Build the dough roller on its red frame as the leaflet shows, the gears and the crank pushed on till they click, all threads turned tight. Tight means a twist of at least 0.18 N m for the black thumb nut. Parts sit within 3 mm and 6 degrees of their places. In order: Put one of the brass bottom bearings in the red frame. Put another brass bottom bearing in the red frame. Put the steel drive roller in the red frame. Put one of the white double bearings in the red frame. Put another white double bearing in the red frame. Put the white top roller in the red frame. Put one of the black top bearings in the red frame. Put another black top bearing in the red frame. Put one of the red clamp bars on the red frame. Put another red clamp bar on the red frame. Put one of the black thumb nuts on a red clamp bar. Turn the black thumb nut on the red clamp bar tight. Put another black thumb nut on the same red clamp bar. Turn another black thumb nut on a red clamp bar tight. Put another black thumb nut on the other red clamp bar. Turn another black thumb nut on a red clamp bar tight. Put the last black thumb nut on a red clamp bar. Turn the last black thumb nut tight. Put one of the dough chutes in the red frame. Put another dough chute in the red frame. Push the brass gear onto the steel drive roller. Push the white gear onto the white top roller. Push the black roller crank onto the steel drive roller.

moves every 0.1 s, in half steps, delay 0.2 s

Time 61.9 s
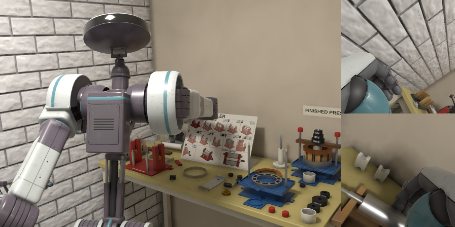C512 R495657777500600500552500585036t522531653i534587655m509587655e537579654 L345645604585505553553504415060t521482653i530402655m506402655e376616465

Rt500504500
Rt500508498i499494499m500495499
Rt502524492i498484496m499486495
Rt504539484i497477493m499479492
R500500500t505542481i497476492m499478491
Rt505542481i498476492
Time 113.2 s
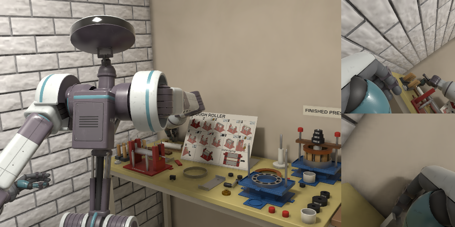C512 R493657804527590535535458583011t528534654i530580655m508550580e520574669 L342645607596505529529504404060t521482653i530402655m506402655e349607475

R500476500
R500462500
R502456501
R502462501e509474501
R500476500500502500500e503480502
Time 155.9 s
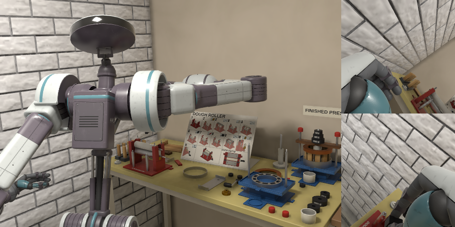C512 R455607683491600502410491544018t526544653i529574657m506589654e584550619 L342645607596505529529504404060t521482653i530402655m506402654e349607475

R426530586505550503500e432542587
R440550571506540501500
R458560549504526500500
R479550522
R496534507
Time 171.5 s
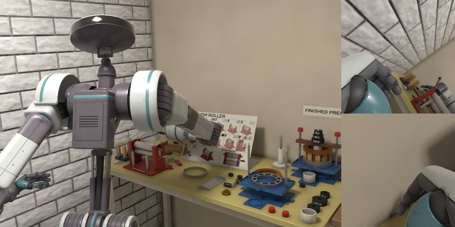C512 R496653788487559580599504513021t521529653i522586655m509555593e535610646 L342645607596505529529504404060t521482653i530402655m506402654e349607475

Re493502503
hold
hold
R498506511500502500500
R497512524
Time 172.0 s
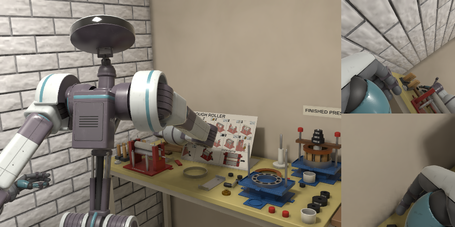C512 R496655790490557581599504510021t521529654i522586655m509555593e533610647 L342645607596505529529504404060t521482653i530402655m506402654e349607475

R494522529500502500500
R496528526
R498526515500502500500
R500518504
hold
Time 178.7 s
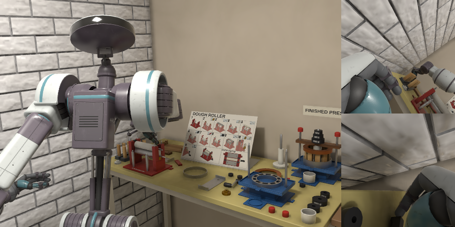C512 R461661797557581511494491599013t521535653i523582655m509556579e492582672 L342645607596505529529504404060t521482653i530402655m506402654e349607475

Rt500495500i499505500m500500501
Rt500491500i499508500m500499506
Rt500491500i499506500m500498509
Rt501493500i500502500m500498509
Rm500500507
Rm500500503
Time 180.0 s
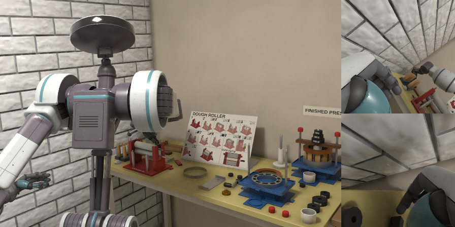C512 R461661797557581511494491599026t521525653i522589655m509554592e492582672 L342645607596505529529504404060t521482653i530402655m506402654e349607475

R502454501t500502501
R500456500t499502500
R498470499
R500486500
hold
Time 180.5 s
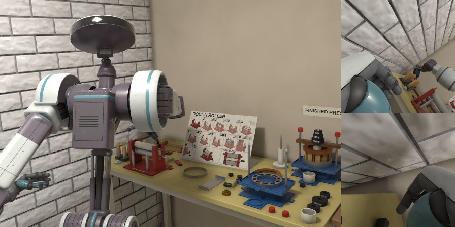C512 R461652797557581511494490599023t522528653i522589655m509554592e496578673 L342645607596505529529504404060t521482653i530402655m506402654e349607475

hold
Rt506503501i507495500m499497489
hold
Rt505503500m499496490
hold
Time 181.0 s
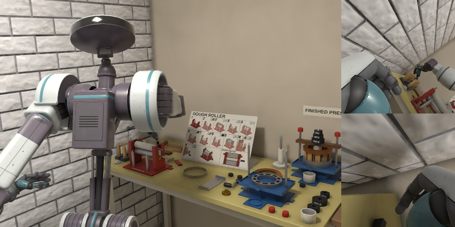C512 R461651797557581511494490599018t526530654i528585655m508552584e496578673 L342645607596505529529504404060t521482653i530402655m506402655e349607475

hold
hold
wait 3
R505484496500504500500
R514466490502510501500
R530440478503520502500e534464502
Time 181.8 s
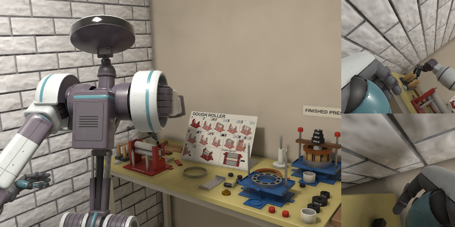C512 R461650796557581510495491599015t528532653i529584655m508550580e497577673 L342645607596505529529504404060t521482653i530402655m506402654e349607475

R545426462502532504500e544456501
R561418451501546510500e548460499
R569430442498556515500e543470496
R565444441496562518500e528478496
R554456444496566521500e515488498
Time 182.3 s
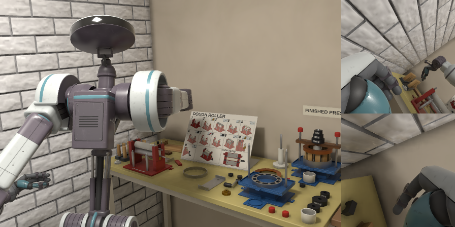C512 R474632785552585494529489595015t528532653i529584655m508550580e509568673 L342645607596505529529504404060t521482653i530402655m506402654e349607475

R535470451497566524500e502496501
R523478460497566524500
R506488471500566523500
R495502481504566524500
R484518495511566521500
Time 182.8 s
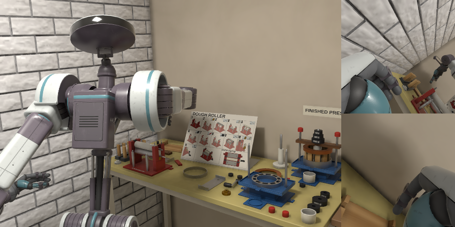C512 R482624772519594471579503561015t528532653i529584655m508550580e510567673 L342645607596505529529504404060t521482653i530402655m506402654e349607475

R477532511517564518500
R470552529526560511500e438522509
R466568543536556503500e430526506
R459576555546546493500e428528502
R454578563555536487500e426518501
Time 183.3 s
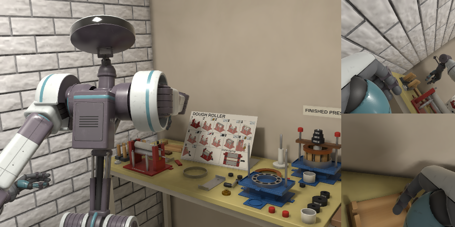C512 R474635777491599489599510509015t528532653i529584655m508550580e496574674 L342645607596505529529504404060t521482653i530402655m506402654e349607475

R452564562556522485500e433514498
R454546556552510485500e439520495
R469536535532502489500
R483532516515498495500
R496514507508498498500
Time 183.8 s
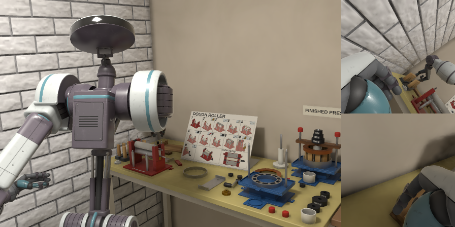C512 R463651793503595532600500491015t528532653i529584655m508550580e477579674 L342645607596505529529504404060t521482653i530402655m506402654e349607475

hold
R502502501
hold
hold
R499510502498502499500
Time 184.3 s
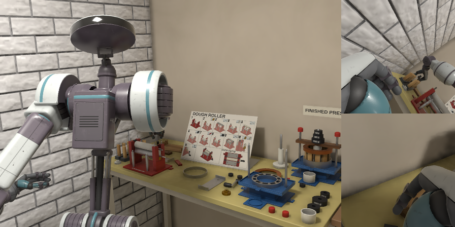C512 R463653794503594535600499492015t528532653i529584655m508550580e477580674 L342645607596505529529504404060t521482653i530402655m506402654e349607475

R500520504
R498526503
R499528502501502498500
R500524500
R499516502
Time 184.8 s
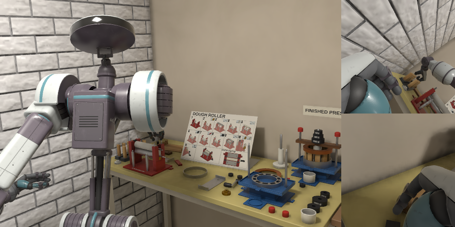C512 R463658795504594534600499491015t528532653i529584655m508550580e468582672 L342645607596505529529504404060t521482653i530402655m506402654e349607475

hold
R498502499
hold
hold
Rt500507500i501492500
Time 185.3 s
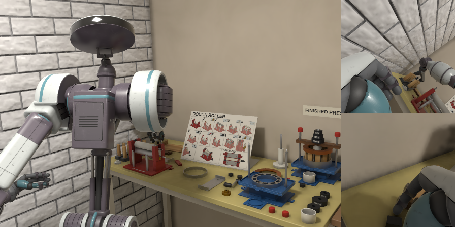C512 R463660795505594534600498490015t528532653i529584655m508550580e464582672 L342645607596505529529504404060t521482653i530402655m506402655e349607475

Rt500511500i501489500
Ri501489500
Ri500491499
Ri499491499
Rt499505500i499487498
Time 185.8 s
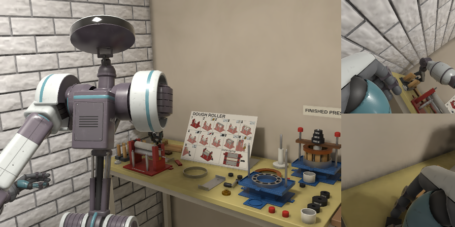C512 R463660795505594534600498490001t528540654i531573655m508550580e464582672 L342645607596505529529504404060t521482653i530402655m506402654e349607475

Rt499507499i499487497
Rt499511498i499484495
Rt499515496i499486495
Rt499519494i499491496
hold
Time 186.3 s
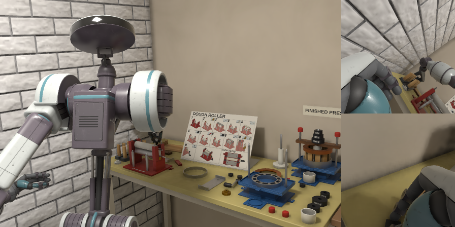C512 R463660795505594535600498490001t527538655i529569656m508550580e464582672 L342645607596505529529504404060t521482653i530402655m506402654e349607475

hold
R501482498
R503462495
R511446483500498500500
R513444471
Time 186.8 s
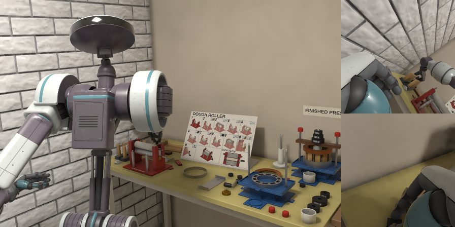C512 R463656795505594535600498490000t525542654i529573656m508550580e471581673 L342645607596505529529504404060t521482653i530402655m506402655e349607475

R517444466499496502500e603480505
R511428474499488502500e596466501
R506402487497474501500e597454499
R505386489497462501500e605446494
R506382478499454502500e617444486
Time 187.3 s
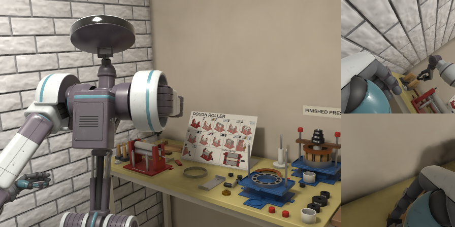C512 R465637788501594535600498501000t525542654i529573656m508550580e499574673 L342645607596505529529504404060t521482653i530402655m506402654e349607475

R509396456499448502500e633450472
R510422426500444500500e645464456
R512444401500440500500e651476438
R512456390499436502500e648482425
R511472384497432501500e641488413
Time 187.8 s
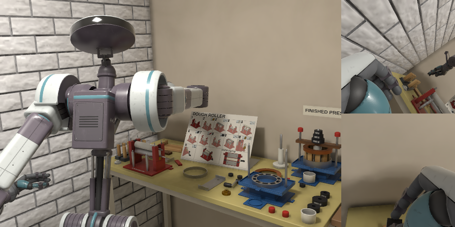C512 R466612773486594532588497548000t525542654i529573656m508550580e535563664 L342645607596505529529504404060t521482653i530402655m506402654e349607475

R512484383497430501500e631492407
R512488383496428502500e620492401
R512494383496428502500e609494396
R509496383499428502500e598494396
R509498383499428502500e589492395
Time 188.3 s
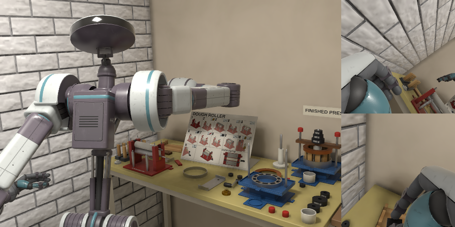C512 R469607741470594517542497591000t525542654i529573656m508550580e568560639 L342645607596505529529504404060t521482653i530402655m506402655e349607475

R508500380496430502500e574490400
R508498380496432502500e563486405
R507502382498434503500e553488411
R507504382498438503500e543492419
R507502382498442503500e536494426
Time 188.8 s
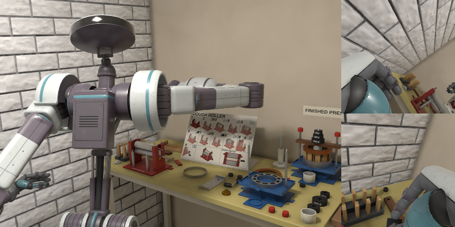C512 R470607708466594496480497598000t525542654i529573656m508550580e587558614 L342645607596505529529504404060t521482653i530402655m506402654e349607475

R507514382496448502500e530500432
R506528391497454501500
R504548413497464501500
R502562440496476502500
R502552473497488501500
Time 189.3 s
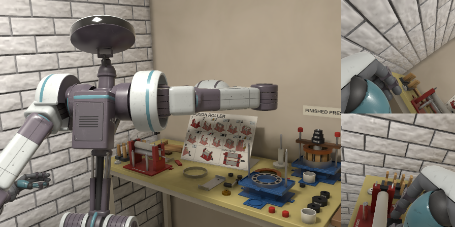C512 R472613678471594482440497580000t525542654i529573656m508550580e594559597 L342645607596505529529504404060t521482653i530402655m506402654e349607475

R500532493
R498514499
R500504500
hold
hold
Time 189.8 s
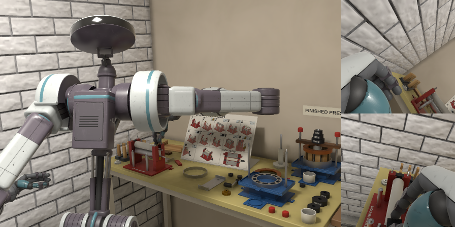C512 R472621675472594480436497577000t525542654i529573656m508550580e595562595 L342645607596505529529504404060t521482653i530402655m506402655e349607475

R501502498502502501500
R503502495506506501500
R504502493511510502500
R505502491513510501500
R504504493511508502500
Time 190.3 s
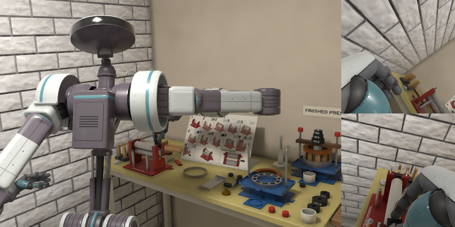C512 R473621674470594485439494579000t525542654i529573656m508550580e596562592 L342645607596505529529504404060t521482653i530402655m506402654e349607475

R502504497504504500500
R500506500
R498504499
R499504497
hold
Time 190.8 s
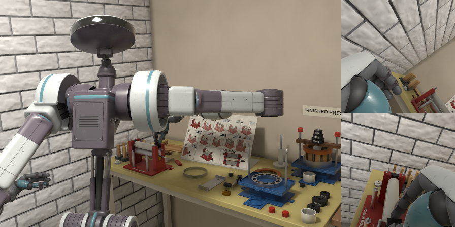C512 R473622673469595490442490581000t525542654i529573656m508550580e596563588 L342645607596505529529504404060t521482653i530402655m506402654e349607475

R500504500498500503500
R501506503495500504500
R502510504492500505500e500496504
R502512504491500506500
R498498499501500498500
